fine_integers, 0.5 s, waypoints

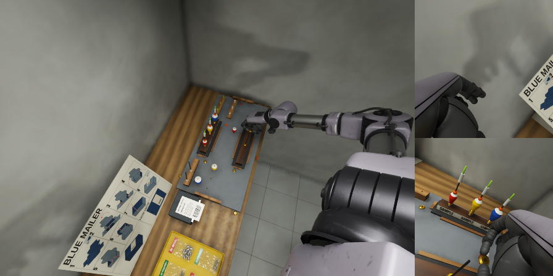R 317 -587 177, -2 7 -100, 100 4 -2, 4, tips 14 32 108, 22 59 109, 5 43 70, -11 41 61, -27 39 55. L 450 340 395, 0 0 -100, -100 0 0, 96, tips 15 12 123, 26 -105 124, 5 -106 125, -16 -106 122, -40 -102 103. Base. Head -54 60. Camera 199 -54 987, 29 -40 -87, -81 -58 0
31712,-58657,17730,-21282,-22177,-529,370,1444,3240,10824,2195,5876,10912,500,4345,6958,-1147,4082,6131,-2732,3853,5536,44971,34004,39537,22212,-22214,0,9600,1501,1200,12308,2592,-10545,12443,500,-10622,12530,-1612,-10634,12168,-3973,-10204,10318,0,0,0,-9479,10520

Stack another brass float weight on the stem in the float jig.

31100,-56996,17151,-21191,-22266,-642,131,1478,3414,10778,2196,5695,10832,500,4346,6949,-1145,4084,6122,-2710,3859,5528,44951,34000,39559,22217,-22218,-3,9600,1500,1194,12310,2592,-10540,12445,500,-10616,12531,-1612,-10633,12168,-3972,-10201,10319,-14,21,-2,-9474,10519
